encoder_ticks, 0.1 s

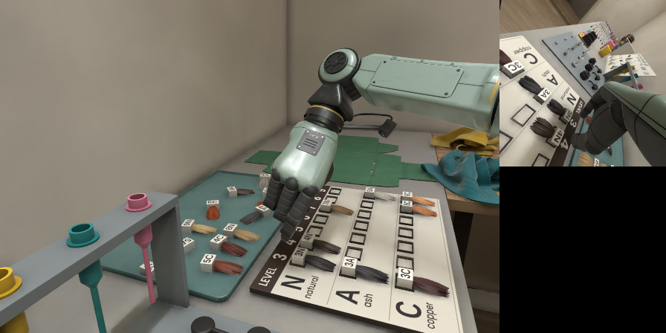R joints -21 9 87 37 -94 -114, 458 272 871, 25 16 -96, -67 74 -5, 22, tips 19 27 149, 20 85 150, 8 52 90, -13 48 79. Torso joints 787. Base. Camera -7 514 1149, 89 -32 -32, -35 -94 -3
1812,2151,3035,2473,977,747,22,19,27,149,20,85,150,8,52,90,-13,48,79,787,0,0,2048

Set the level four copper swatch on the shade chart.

1787,2230,2920,2483,1026,756,23,20,27,149,20,85,150,8,52,89,-14,49,79,788,0,0,2048
